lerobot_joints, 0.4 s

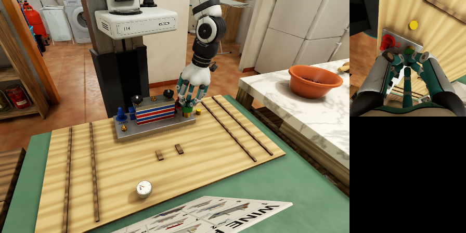R joints -5 39 113 -13 37 62, 505 11 108, -12 -14 -98, 70 -72 2, 21, tips 0 -18 146, 15 -7 145, 8 14 146, -13 17 148, -18 -6 147. Torso joints 754. Base. Camera 914 -370 481, -61 48 -63, 60 80 3
{"j1.pos": -5.4, "j2.pos": 38.6, "j3.pos": 113.1, "j4.pos": -12.5, "j5.pos": 36.7, "j6.pos": 61.9, "grip.pos": 13, "thumb_x.pos": 0.0, "thumb_y.pos": -18.2, "thumb_z.pos": 146.3, "index_x.pos": 14.7, "index_y.pos": -6.5, "index_z.pos": 145.2, "middle_x.pos": 8.5, "middle_y.pos": 13.8, "middle_z.pos": 145.8, "ring_x.pos": -13.2, "ring_y.pos": 16.8, "ring_z.pos": 148.0, "little_x.pos": -18.1, "little_y.pos": -5.9, "little_z.pos": 146.5, "t1.pos": 754.3, "forward.pos": 0.0, "left.pos": 0.0, "turn_left.pos": 0.0}

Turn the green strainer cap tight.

{"j1.pos": -5.4, "j2.pos": 39.1, "j3.pos": 112.8, "j4.pos": -12.9, "j5.pos": 36.7, "j6.pos": 112.2, "grip.pos": 15, "thumb_x.pos": 0.0, "thumb_y.pos": -18.1, "thumb_z.pos": 146.3, "index_x.pos": 19.5, "index_y.pos": -3.9, "index_z.pos": 148.4, "middle_x.pos": 12.8, "middle_y.pos": 19.8, "middle_z.pos": 149.4, "ring_x.pos": -11.5, "ring_y.pos": 15.7, "ring_z.pos": 147.2, "little_x.pos": -18.1, "little_y.pos": -5.5, "little_z.pos": 146.8, "t1.pos": 754.0, "forward.pos": 0.0, "left.pos": 0.0, "turn_left.pos": 0.0}
